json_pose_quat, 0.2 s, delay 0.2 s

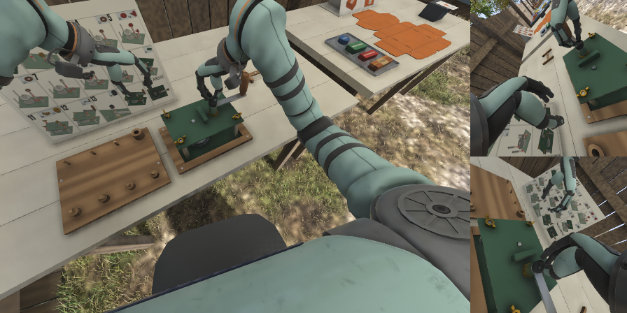R 486 -66 155, 0 0 -100, 71 71 0, 6, tips 13 31 103, 20 51 106, 5 49 104. L 540 112 170, 0 0 -100, -58 81 0, 39, tips 12 -13 105, 20 -65 106, 5 -65 105. Base. Camera 146 -19 458, 43 -17 -88, -28 -96 5
{"right": {"position": [0.486, -0.066, 0.155], "rotation": [0.001, 0.383, 0.924, 0.002], "gripper": 0.006, "thumb": [0.013, 0.031, 0.103], "index": [0.020, 0.051, 0.106], "middle": [0.005, 0.049, 0.104]}, "left": {"position": [0.540, 0.112, 0.170], "rotation": [0.000, 0.305, -0.952, 0.000], "gripper": 0.039, "thumb": [0.012, -0.013, 0.105], "index": [0.020, -0.065, 0.106], "middle": [0.005, -0.065, 0.105]}, "base": [0.000, 0.000, 0.000]}

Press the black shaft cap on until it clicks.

{"right": {"position": [0.488, -0.067, 0.156], "rotation": [0.000, 0.382, 0.924, 0.000], "gripper": 0.025, "thumb": [0.011, 0.013, 0.106], "index": [0.020, 0.050, 0.105], "middle": [0.005, 0.051, 0.105]}, "left": {"position": [0.543, 0.112, 0.170], "rotation": [0.001, 0.305, -0.952, -0.001], "thumb": [0.013, -0.014, 0.105]}}
